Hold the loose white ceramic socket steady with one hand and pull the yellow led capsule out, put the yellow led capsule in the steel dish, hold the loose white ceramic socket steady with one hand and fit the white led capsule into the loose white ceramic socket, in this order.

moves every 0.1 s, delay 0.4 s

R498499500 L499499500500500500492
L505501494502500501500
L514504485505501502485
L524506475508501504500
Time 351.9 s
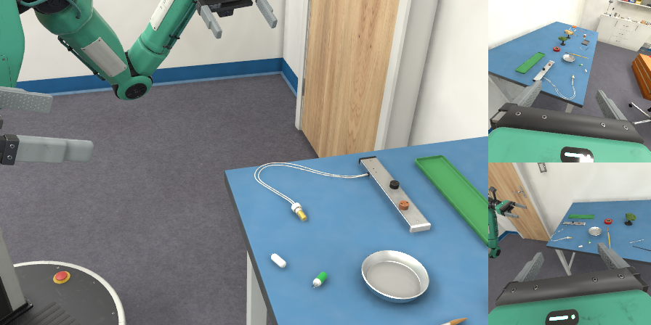C533 R447565377575541552557500418110e355620338 L497586503541540418410501456110e421639563

L531509468510501505494
L535511465512501505500
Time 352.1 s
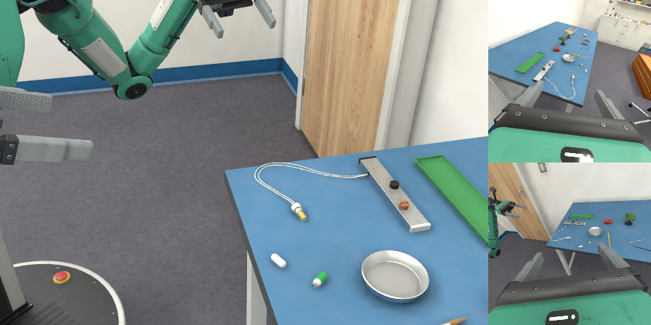C533 R446565377574541552558500418110e355620338 L498586503541540418410501456102e421639563

L535511464512501505500
L532512461512501506500
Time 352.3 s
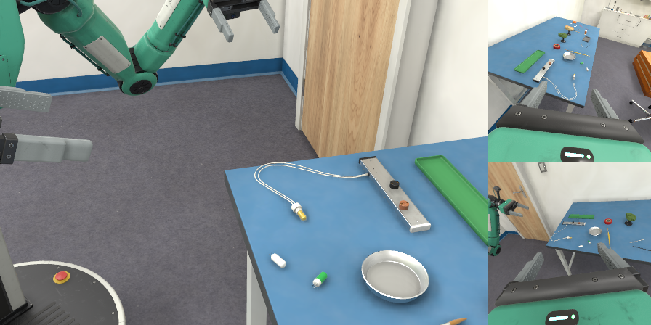C533 R446565377575541552557500418110e355620338 L502588498539545420410501457089e425637565

L527515458513501506500
L519516461513501505500
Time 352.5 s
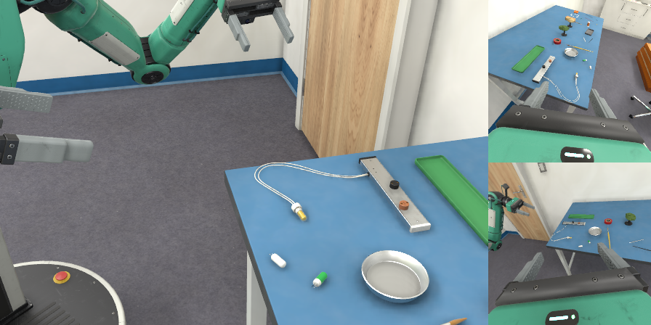C533 R446565377575541552557500418110e355620338 L508589493537551422409501458083e434630568

L510516465511501505500e538457495
L505516468510501505496e533468488
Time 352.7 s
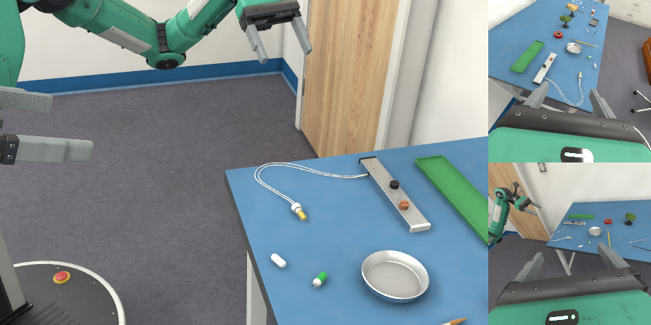C533 R447565377574541552557500418110e355620338 L517593482533562429409501459083e445622570

L500518468510501504500e531485476
L496521467510501504500e527508463
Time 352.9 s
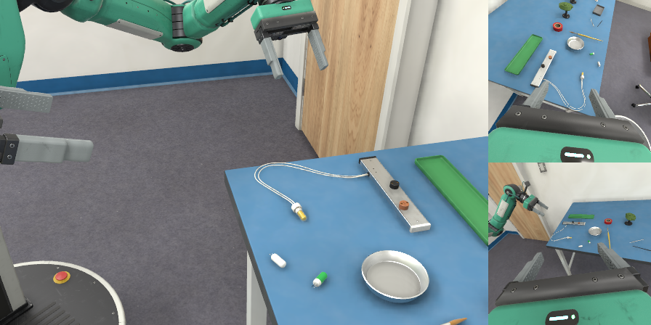C533 R446565377575541552557500418110e355620338 L522596475530568434409501460083e456610571

L492523463510501505479e525521454
L489525459511502506500e525522447
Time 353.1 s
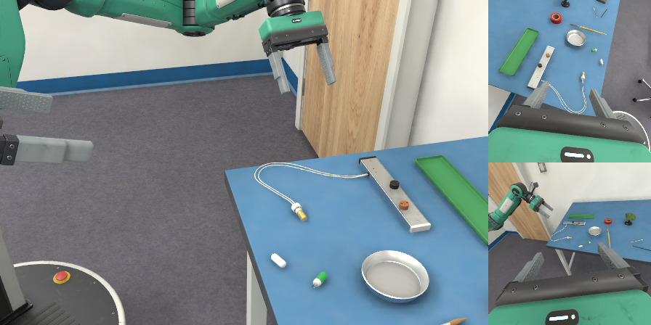C533 R446565377574541552557500418110e355620338 L525601466526577441408501461082e464600570

L488527459512502506497e521521446
L489529464510501504500
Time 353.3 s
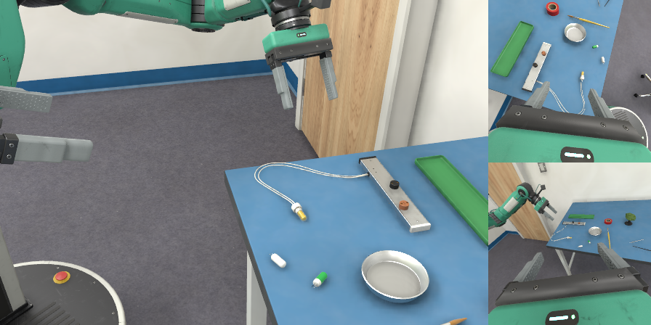C533 R446565377574541552557500418110e355620338 L525605459523582448408502461079e471596565

L491530472508501503500
L496529484
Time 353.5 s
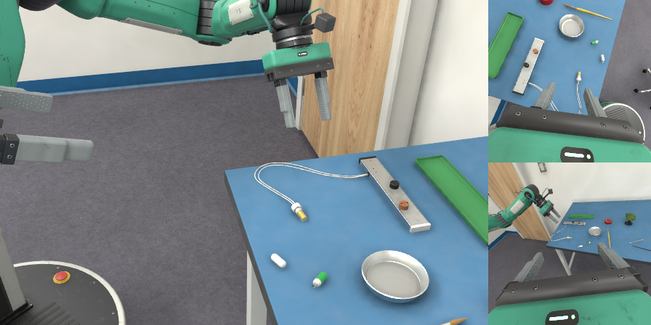C533 R447565377574541552557500418110e355620338 L523611451519587454408501462058e476600556

R499499501 L499527491
L500521496
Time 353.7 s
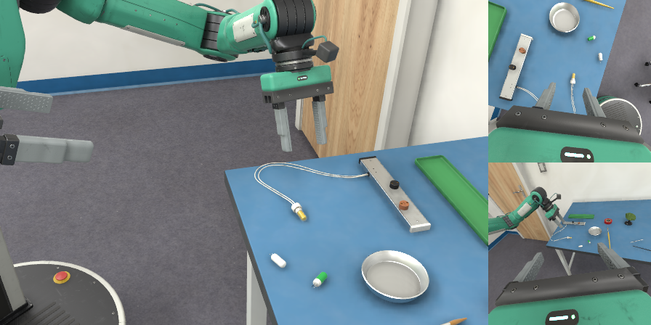C533 R447565377574541552557500418110e355620338 L521618442515592462407500463056e481605544

L500514498
L499506498
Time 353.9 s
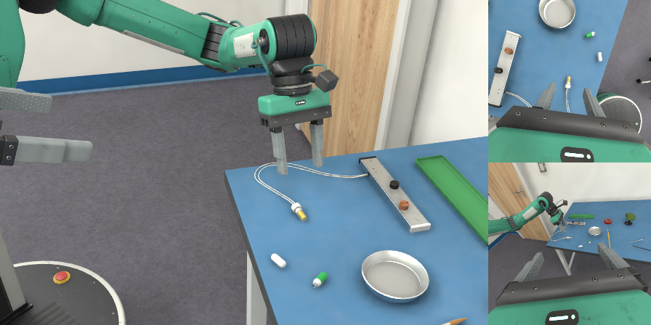C533 R446565377574541552557500418110e355620338 L520623437513593467407500464056e482608536

hold
L499498500
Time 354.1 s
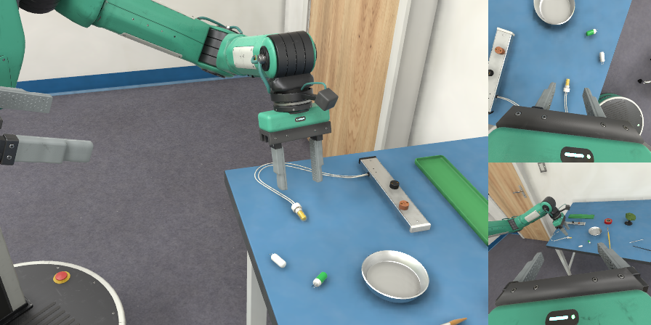C533 R446565377574541552557500418110e355620338 L520631435513594467407500464056e481610535

R498499500
hold
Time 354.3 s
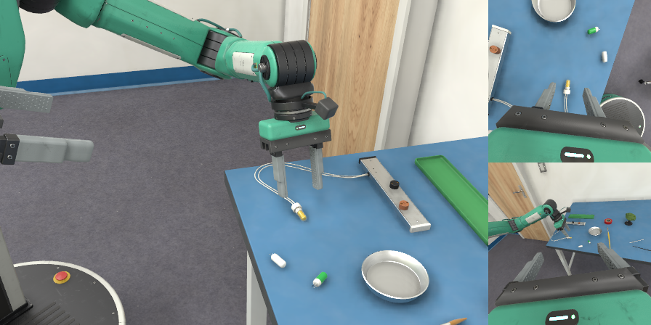C533 R447565377574541552557500418110e355620338 L520634434513594467407500464056e481611535

hold
L498498500
L498497500
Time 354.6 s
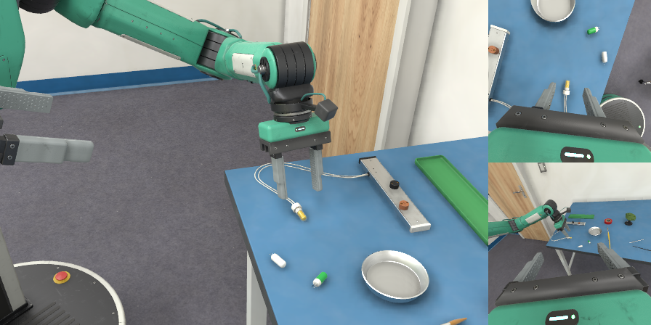C533 R447565377574541552557500418110e355620338 L520634434513594467407500464056e480612534

hold
hold
L501505499500499500495
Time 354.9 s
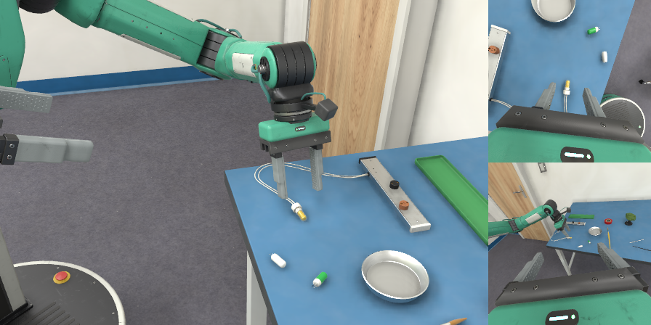C533 R446565377574541552558500418110e355620338 L520634434513594467407500464056e480612534

L502511496
L503516494500498500500
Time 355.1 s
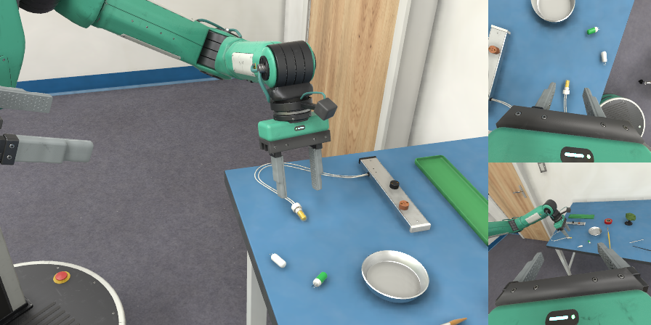C533 R446565377574541552558500418110e355620338 L520633434513594467407500464056e481612534

L504518494500498500495
L502517496
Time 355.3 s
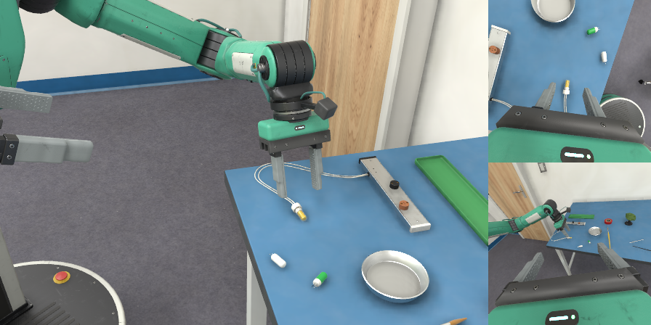C533 R446565377574541552558500418110e355620338 L520633434513594467407500464056e481612534

L500514498500500499495
L499510499
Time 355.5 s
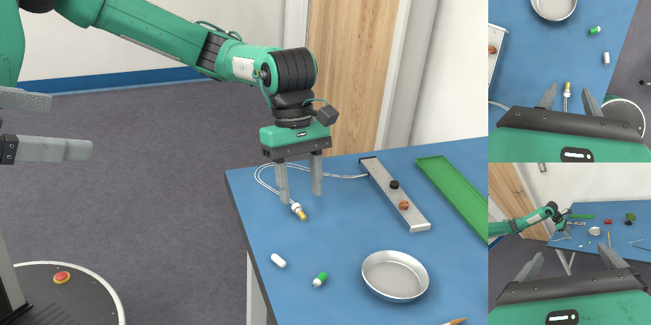C533 R446565377574541552557500418110e355620338 L521637433513594467407500463051e480613534

L499506500500500500495
L500502500
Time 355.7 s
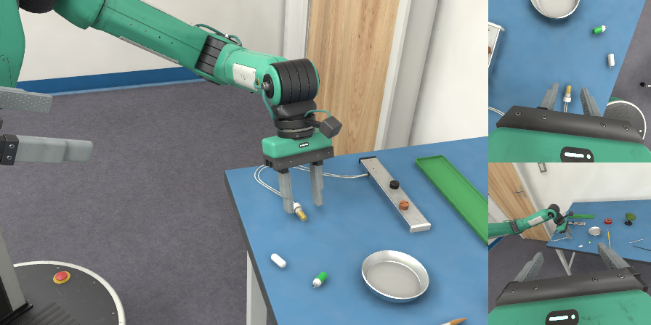C533 R446565377574541552557500418110e355620338 L522640432513594468408500462046e480614533

L499500500500500500495
L499499500
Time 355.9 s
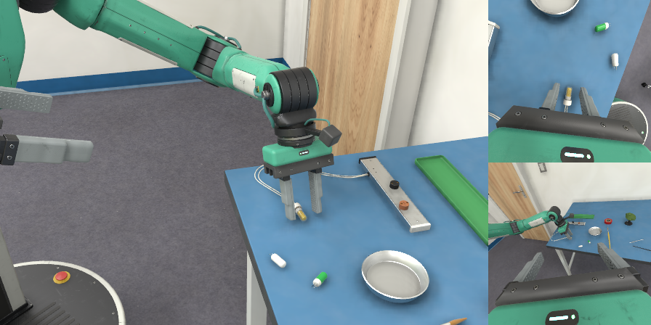C533 R446565377574541552557500418110e355620338 L522644432514594468408500462041e479615532

L499499500500500500495
hold
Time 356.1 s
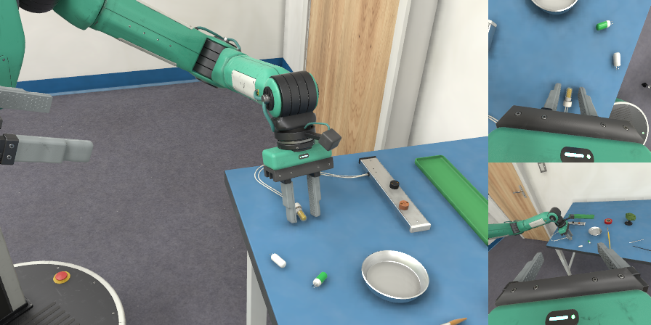C533 R446565377574541552557500418110e355620338 L522645431513594468408500461036e479616532

L499499500500500500495
hold
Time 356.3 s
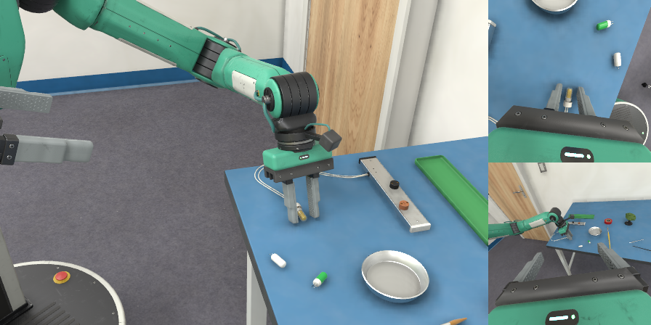C533 R446565377574541552557500418110e355620338 L522646431513594468408500462031e479616532

L499498500500500499495
hold
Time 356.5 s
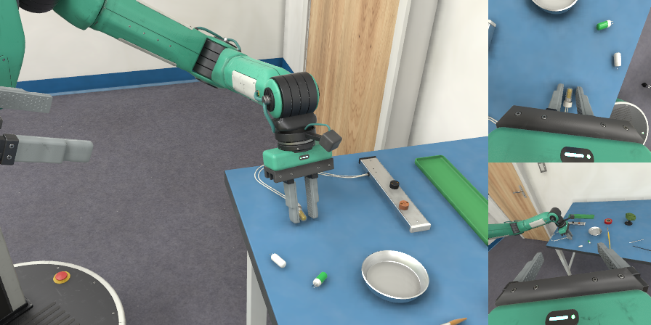C533 R446565377574541552557500418110e355620338 L522646431513594468408500462026e479616532

L499499500500500500495
hold
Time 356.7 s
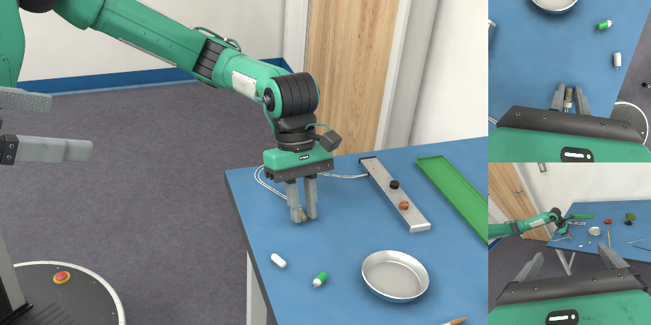C533 R446565377574541552557500418110e355620338 L522646431513594468408500462021e479616532

L499499500500500500497
hold
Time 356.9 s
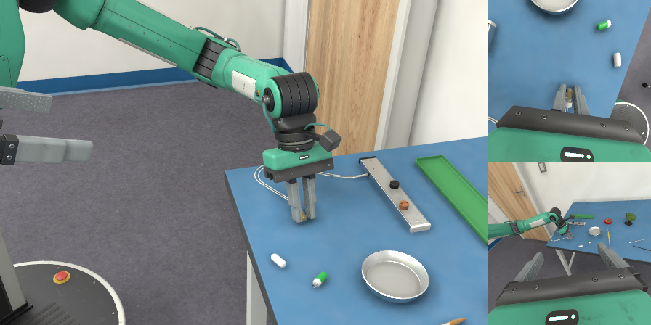C533 R446565377574541552557500418110e355620338 L522645431514594468408500462016e479616532

L499499500500500500497
hold
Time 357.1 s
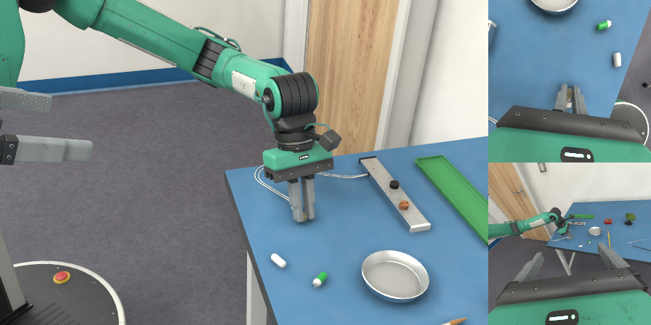C533 R446565377574541552557500418110e355620338 L522646431514594468408500462012e479616532

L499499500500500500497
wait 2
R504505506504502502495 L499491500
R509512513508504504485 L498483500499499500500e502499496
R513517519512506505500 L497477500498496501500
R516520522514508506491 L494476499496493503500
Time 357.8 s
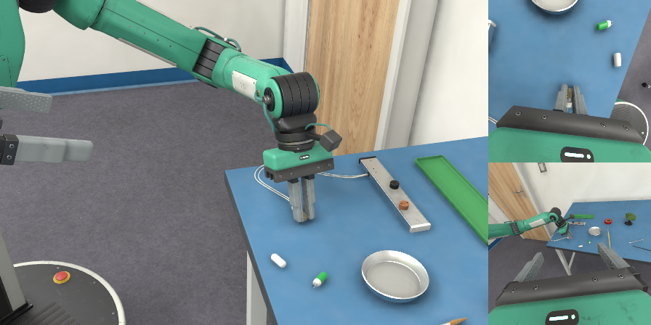C533 R446565377574541552557500418110e355620338 L522646431513594468408500462011e479616532

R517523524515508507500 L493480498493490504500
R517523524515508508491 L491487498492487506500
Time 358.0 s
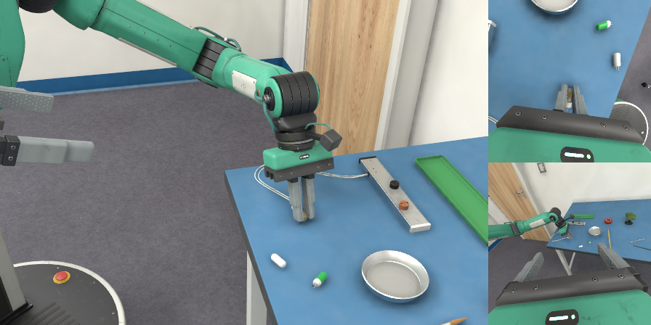C533 R447566378575541552556503417106e356621339 L522644431513594468408500462011e479615532

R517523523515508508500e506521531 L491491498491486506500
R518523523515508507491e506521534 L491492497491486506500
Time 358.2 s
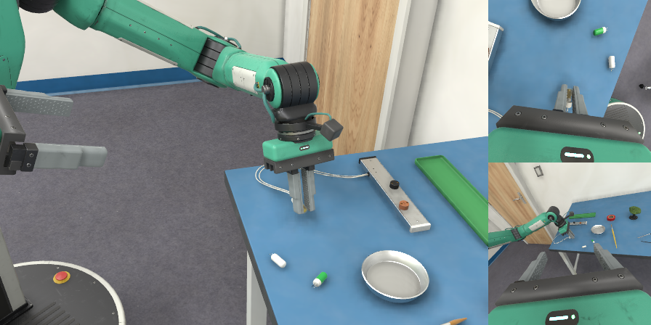C533 R451570382575539553553513416095e357625343 L522640431513593467409499459012e479615532

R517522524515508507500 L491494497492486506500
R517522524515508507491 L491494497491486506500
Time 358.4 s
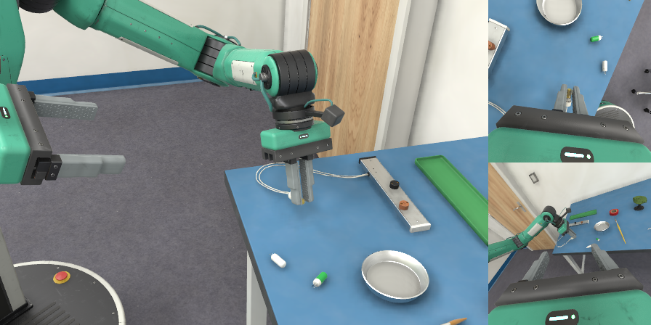C533 R455575387576537553546525415086e358629348 L520635431513592463412493452012e479615532

R517523523515508507500 L491493497491486506500
R517524523515508507490 L490493497491486506500
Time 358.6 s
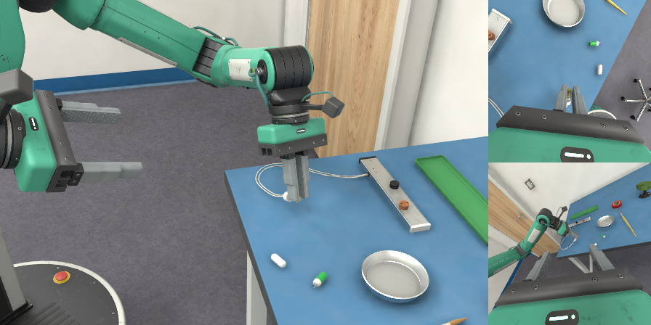C533 R458579391577536552541535416077e359634355 L519634430513591460417488446011e477617534

R517523523515508507500 L491493497491486506500
R517523523515508508491 L492493498491486506500
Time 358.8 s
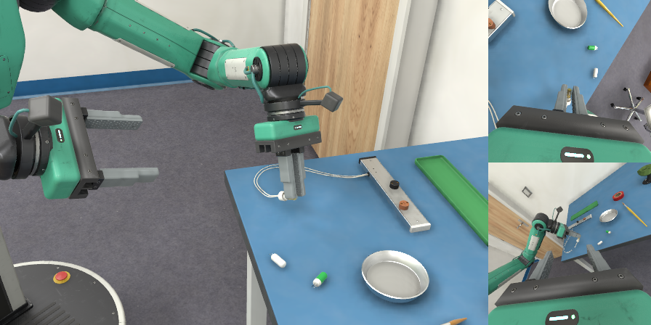C533 R463585396578534552534547418068e360638362 L517632430513588455424480438011e476618535

R517523524514508508500e503512541 L492493497491486506500e488515498
R517522523514508507491 L491494497492486506500
